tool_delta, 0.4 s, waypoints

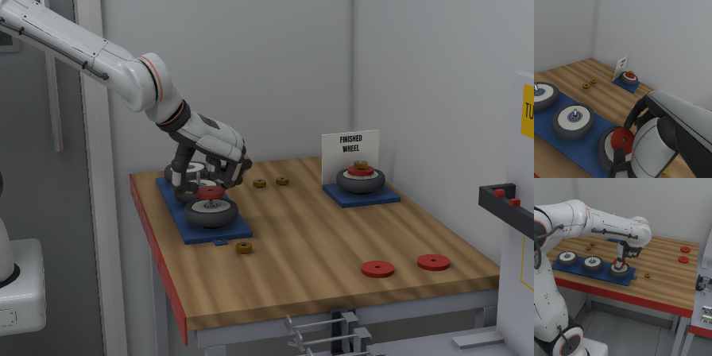R -120 514 1560, -9 96 26, 93 -1 37, 27, tips 23 34 156, 23 100 157, 9 64 89, -14 60 79, -31 59 72. Base. Camera 590, -1 30 95, 100 2 0

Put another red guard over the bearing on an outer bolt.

R494499519500500500485t501511496i501490496m500500500r500500500l501500501 B500500500
